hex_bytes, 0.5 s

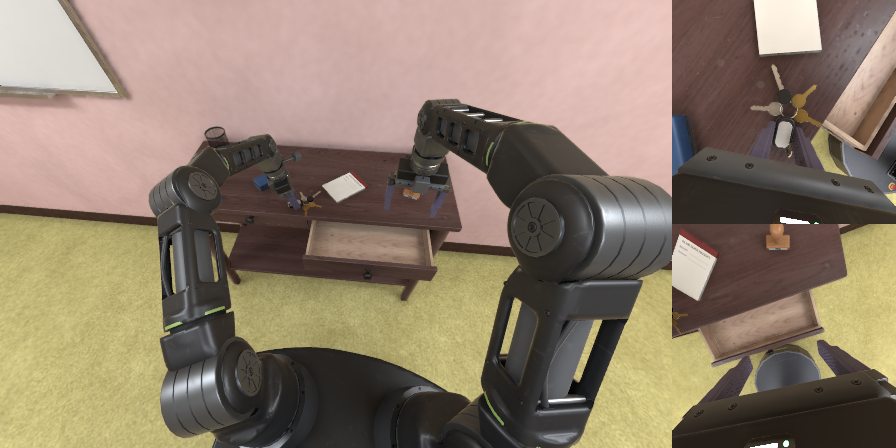R 200 543 470, 0 100 0, 98 0 -19, 110. L -149 726 656, 25 97 7, 27 0 -96, 31. Camera 1503, 0 79 61, 100 0 0

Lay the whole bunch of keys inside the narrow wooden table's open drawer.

8047FF8038008008000008CD89C6198347C56F9FF0
